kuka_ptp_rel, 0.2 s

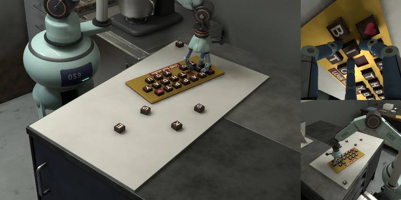R joints -43 43 85 0 50 98, 414 401 958, -4 3 -100, 57 -82 -5, 37, tips 0 -26 147, 22 13 146, -24 13 147. Torso joints 322. Base. Camera 1744 -713 1962, -69 46 -56, 54 84 3

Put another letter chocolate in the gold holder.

PTP_REL {A1 0.00, A2 -0.12, A3 0.13, A4 -0.01, A5 -0.01, A6 0.00}
GRIP(38.0)
